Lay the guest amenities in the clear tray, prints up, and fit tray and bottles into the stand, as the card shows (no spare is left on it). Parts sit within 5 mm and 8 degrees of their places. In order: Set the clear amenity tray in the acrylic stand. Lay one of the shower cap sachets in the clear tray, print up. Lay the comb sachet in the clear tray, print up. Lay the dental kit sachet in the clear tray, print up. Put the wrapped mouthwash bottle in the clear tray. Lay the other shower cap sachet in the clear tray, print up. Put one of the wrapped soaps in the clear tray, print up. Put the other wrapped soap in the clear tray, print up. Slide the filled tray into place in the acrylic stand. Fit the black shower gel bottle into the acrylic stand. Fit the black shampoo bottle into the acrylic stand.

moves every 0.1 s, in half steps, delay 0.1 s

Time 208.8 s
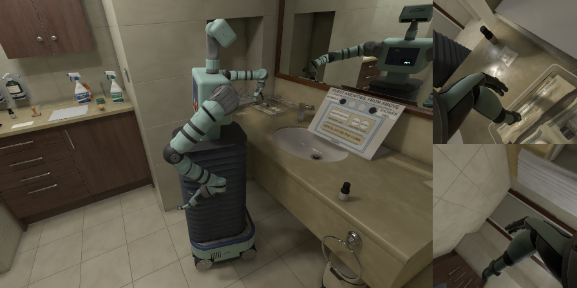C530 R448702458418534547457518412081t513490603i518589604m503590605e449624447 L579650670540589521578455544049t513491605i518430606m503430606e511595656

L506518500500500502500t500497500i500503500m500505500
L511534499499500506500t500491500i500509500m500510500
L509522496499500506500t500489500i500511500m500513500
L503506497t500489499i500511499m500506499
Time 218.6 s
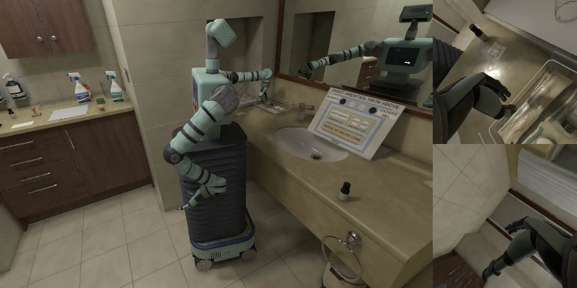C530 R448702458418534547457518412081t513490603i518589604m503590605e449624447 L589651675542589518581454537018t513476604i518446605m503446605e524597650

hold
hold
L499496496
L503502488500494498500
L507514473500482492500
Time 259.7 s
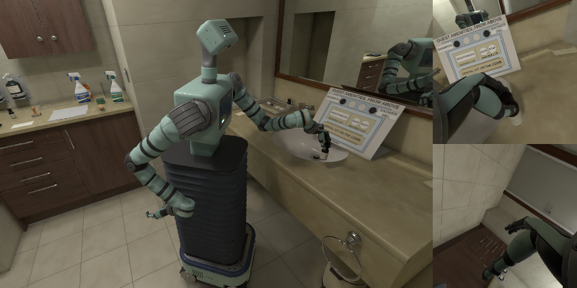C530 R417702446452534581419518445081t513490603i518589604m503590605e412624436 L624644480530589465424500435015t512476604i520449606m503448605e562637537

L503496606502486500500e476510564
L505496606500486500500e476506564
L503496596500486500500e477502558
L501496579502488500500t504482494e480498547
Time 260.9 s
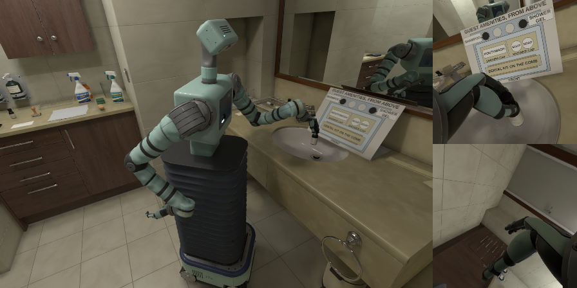C530 R417702446452534581419518445081t513490603i518589604m503590605e412624436 L626643513534589471435500424015t514477605i518449606m503449605e554639559

B496510505
B491521512
B486531518
B482540522
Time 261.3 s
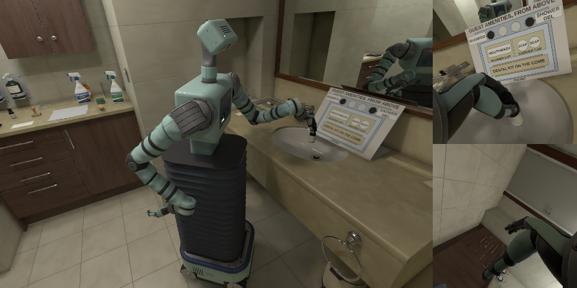C530 R418702450450533580420518443081t513490603i518589604m503590605e413624440 L625643522535589472437501423015t514477605i518449606m503449605e552639566

B478548526
Lt501486496 B476553530
B474556532
B473557533
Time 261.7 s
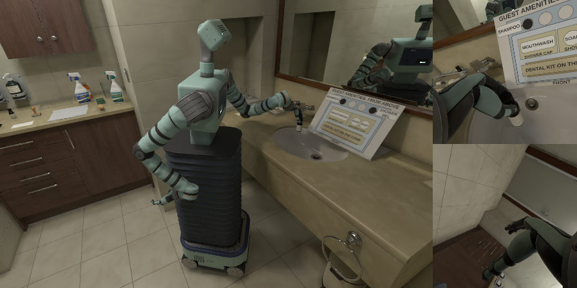C530 R417702470444534575425518436081t513490603i518589604m503590605e414624457 L618643559537589475444500417015t514477605i518449606m503449605e543639593

B474557532
B476553530
B478548527
B481542523
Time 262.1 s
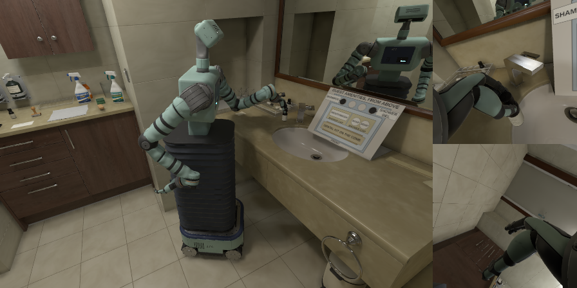C530 R416702490437534569432518429081t513490603i518589604m503590605e413624477 L606644599540589478452500412015t513477605i518449606m503449605e528639625

L500496492 B485533519
B490523513
B495512507
hold
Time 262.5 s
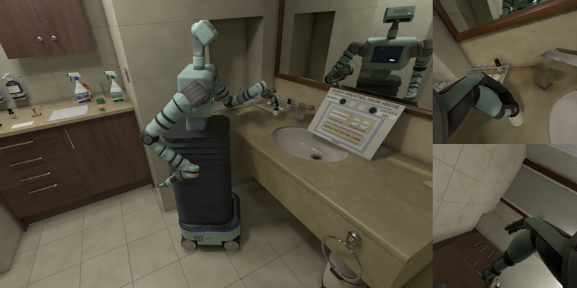C530 R414702501433534566435518426081t513490603i518589604m503590605e412624489 L598643619541589480456500410015t513477605i518449606m503449605e518639644

hold
hold
Lt500486496
hold
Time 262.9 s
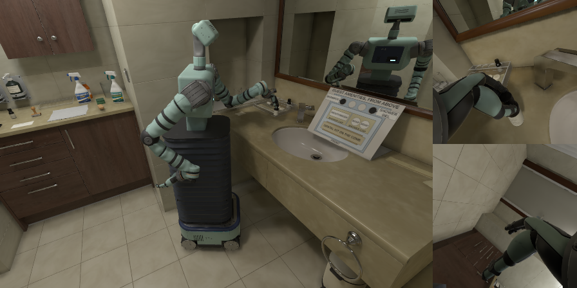C530 R414702500433534566436518426081t513490603i518589604m503590605e412624489 L599643618541589481456500410015t513477605i518449606m503449605e517639645

hold
hold
hold
L504478516500498500500
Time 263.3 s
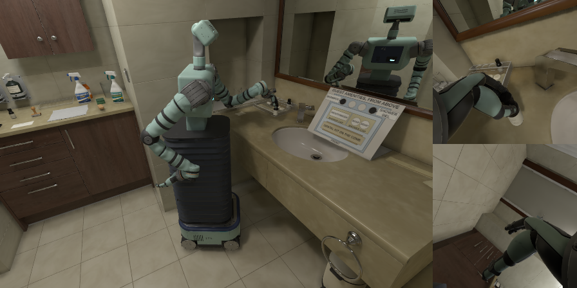C530 R414702501433534566436518426081t513490603i518589604m503590605e412624490 L599643619541589480456500410015t512477605i518449606m503449605e517639645

L509458537500494500500
L514450559500490500500
L518448577500490500500e517476523
L521462588500490500500t503486496e510468542
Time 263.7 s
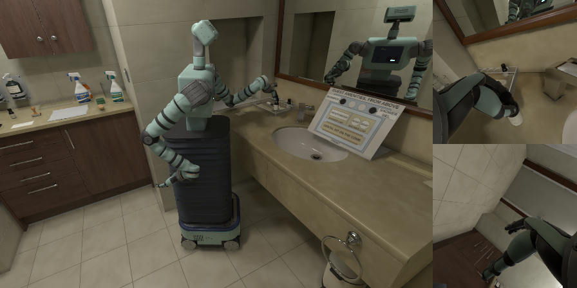C530 R414702501433534566436518426081t513490603i518589604m503590605e412624489 L601635629542589482461500408015t512477605i518449606m503449605e520638645

L522482594500488500500e500468549
L523492596502488499500e494468550
L523496596502488499500t502484495i499513495m501504498e492468548
L523496596500488500500t502482495i499515495m501505498e494466542
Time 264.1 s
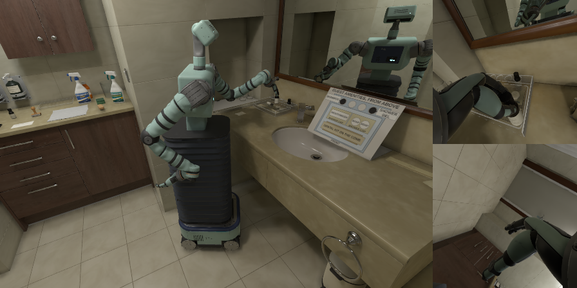C530 R414702501433534566436518426081t513490603i518589604m503590605e412624489 L607632650543589486469500405015t513477605i518449606m503449605e520631655

L523496598500490500500t502481494i499515494e497466538
L523496596500490498500e498466533
L523496596500488498500e503468528
L523496596502488499500e509466523
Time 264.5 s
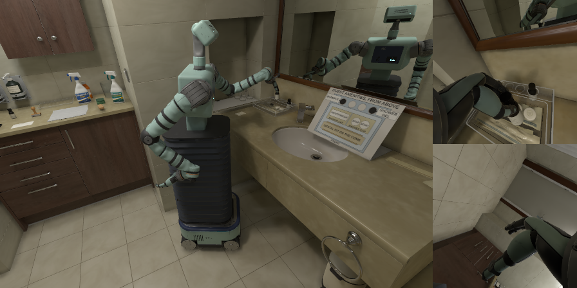C530 R414702501433534566435518426081t513490603i518589604m503590605e412624489 L612632672544589489477499403015t512476605i519449606m504449605e520623664

L523496596502488499500e512466519
L523496596502488499500e517462515
L524502595500490498500e522464510
L523518590500490498500e526468502
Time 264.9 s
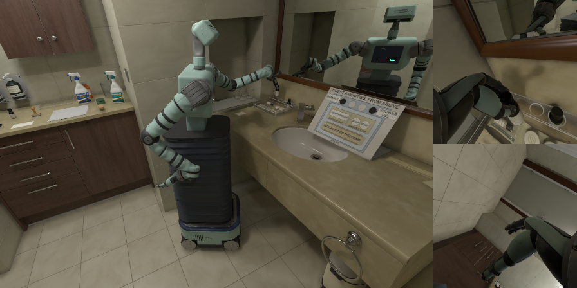C530 R414702501433534566435518426081t513490603i518589604m503590605e412624489 L618632694545589493486499401015t512476604i519449606m504449605e523615668

L520534583502488499500e530474497
L517538566502490499500t504481494
L511534546502492499500
L506518524
